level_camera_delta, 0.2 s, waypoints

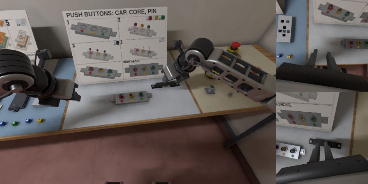R 126 392 403, -22 89 40, 88 1 47, 15. L -225 347 266, 3 91 41, 100 0 -8, 31. Base. Head 0 50. Camera 445, 0 77 64, 100 0 0

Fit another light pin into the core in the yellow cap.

R507506502500501499500 L500500500 B500500500
